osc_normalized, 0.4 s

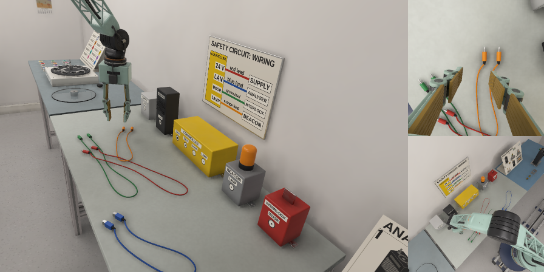R 781 -66 94, 1 2 -100, 49 -87 -1, 61. Base. Camera -106 -872 626, 82 34 -46, 43 -90 11

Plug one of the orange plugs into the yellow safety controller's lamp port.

[0.186, -0.017, -0.140, -0.004, -0.017, 0.254, 0.73, 0.000, 0.000, 0.000]
